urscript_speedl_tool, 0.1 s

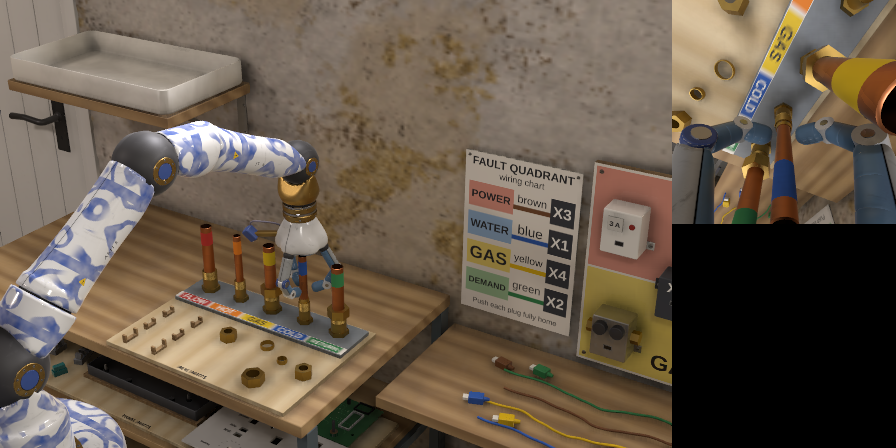R -80 912 1585, 1 100 1, 57 -1 82, 27, tips 0 -22 133, 18 11 133, -19 11 132. Base. Camera 994, -1 44 90, 100 2 0

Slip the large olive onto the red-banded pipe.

speedl(in_tool([-0.001, -0.023, -0.201, 0.00, 0.00, 0.00]), a=5)
rq_move(207)
set_thumb([0.000, 0.000, 0.000])
set_index([0.000, 0.000, 0.000])
set_middle([0.000, 0.000, 0.000])
set_base([0.000, 0.000, 0.00])
